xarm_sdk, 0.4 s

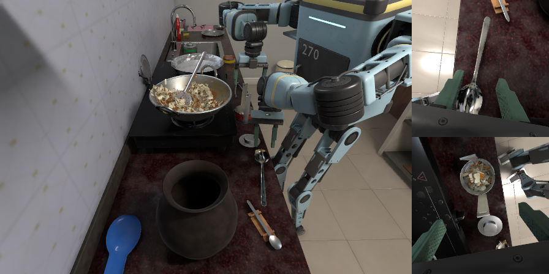R 288 -159 1018, 1 1 -100, -95 32 0, 110. L 368 140 914, 24 49 -84, 90 -44 0, 50. Base. Camera 772 668 1453, -25 -74 -62, -95 33 -1
right.set_servo_cartesian([287.9, -158.6, 1017.7, -179.8, 0.6, -108.8])
right.set_gripper_position(848)
left.set_servo_cartesian([367.8, 139.9, 914.5, 180.0, -33.4, 64.0])
left.set_gripper_position(383)
base.move(0.0, 0.0, 0.0)

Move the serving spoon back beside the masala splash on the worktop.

right.set_servo_cartesian([287.8, -158.5, 1017.7, -179.9, 0.7, -108.8])
right.set_gripper_position(850)
left.set_servo_cartesian([364.8, 135.7, 892.1, 180.1, -39.8, 63.7])
